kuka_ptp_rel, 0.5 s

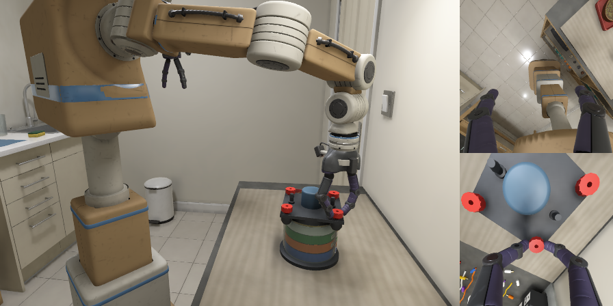R joints 71 71 -86 70 -75 -1 111, 332 -576 168, 0 0 -100, 93 -37 0, 21, tips 0 -19 146, 0 19 146. L joints 127 13 -96 105 -83 35 -88, 327 117 444, 0 0 -100, 0 -100 0, 126, tips 0 75 146, 0 -74 147. Torso joints 674. Base. Camera -247 -875 467, 63 73 -25, 76 -65 -2

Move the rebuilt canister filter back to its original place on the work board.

R: PTP_REL {A1 13.09, A2 2.08, A3 -7.67, A4 8.39, A5 -5.57, A6 1.36, A7 -12.61}
R: GRIP(61.4)
R: SET_thumb({thumb_x 0.0, thumb_y -20.1, thumb_z 0.1})
R: SET_index({index_x 0.0, index_y 18.8, index_z 0.3})
L: PTP_REL {A1 0.26, A2 0.02, A3 0.10, A4 -0.08, A5 -0.14, A6 0.27, A7 -0.11}
SET_torso({t1 -1.8})
